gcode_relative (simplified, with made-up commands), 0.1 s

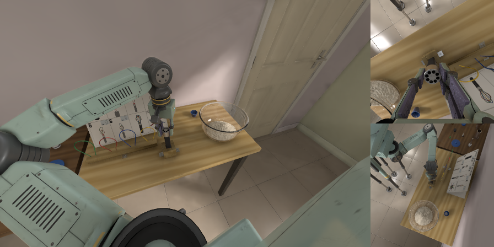R 587 -125 161, 0 0 -100, 59 81 0, 32. Base. Camera 230 -37 543, 65 -33 -69, -45 -89 0

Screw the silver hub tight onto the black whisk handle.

G91 G1 X0.0 Y0.0 Z0.0 A0.0 B-0.1 C-7.3 S1.4
